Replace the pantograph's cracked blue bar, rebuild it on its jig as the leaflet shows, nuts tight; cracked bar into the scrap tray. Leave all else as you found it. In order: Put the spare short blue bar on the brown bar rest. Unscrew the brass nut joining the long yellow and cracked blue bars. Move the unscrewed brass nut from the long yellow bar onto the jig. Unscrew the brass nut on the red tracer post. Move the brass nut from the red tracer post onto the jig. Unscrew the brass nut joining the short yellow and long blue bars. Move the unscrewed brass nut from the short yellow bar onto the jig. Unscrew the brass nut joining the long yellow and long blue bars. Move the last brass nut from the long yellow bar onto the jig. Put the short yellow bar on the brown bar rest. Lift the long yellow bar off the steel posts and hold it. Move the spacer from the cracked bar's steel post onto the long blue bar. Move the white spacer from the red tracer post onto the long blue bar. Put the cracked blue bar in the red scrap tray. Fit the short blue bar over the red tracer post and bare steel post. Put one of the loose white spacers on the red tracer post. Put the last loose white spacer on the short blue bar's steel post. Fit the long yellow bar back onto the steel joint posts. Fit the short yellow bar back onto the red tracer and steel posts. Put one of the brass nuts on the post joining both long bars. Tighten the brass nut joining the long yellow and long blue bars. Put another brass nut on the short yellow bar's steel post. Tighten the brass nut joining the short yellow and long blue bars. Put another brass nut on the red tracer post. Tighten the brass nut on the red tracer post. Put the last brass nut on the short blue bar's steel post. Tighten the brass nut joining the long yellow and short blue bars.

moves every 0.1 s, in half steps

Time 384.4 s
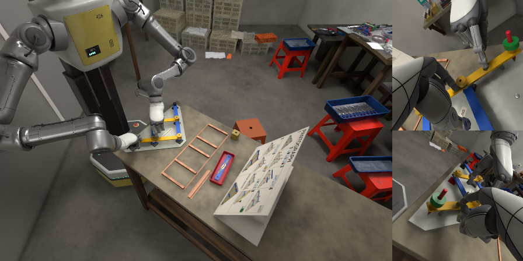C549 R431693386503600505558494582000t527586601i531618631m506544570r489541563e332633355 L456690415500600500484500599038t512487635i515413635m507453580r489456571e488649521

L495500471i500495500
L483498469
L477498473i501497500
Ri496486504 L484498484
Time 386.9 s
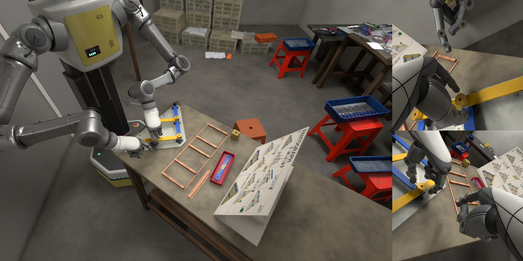C549 R442678369500600501596500527000t527586601i531619631m506544570r489541563e331632355 L454690405500600500458500591021t515474634i516419636m507453580r489456571e479655509

R511496485498520499500 L499498497500490500500t501496500
R507498492498514499500 L498500499498492499500t501496500
R503498499 L499500502498496499500t501496500
L499498502t501496500
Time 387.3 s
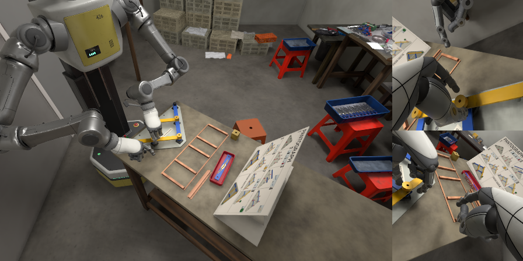C549 R444678366500600500599500516000t527586601i531619631m506544570r489541563e332634356 L454690405500600500453500588017t515469634i516419636m507453580r489456571e477656508

Lt500500499i500502500
Lt500495498i500508499m500500499r500500499
Lt501488496i501514497m500500496r500500497
Lt501484496i502516497
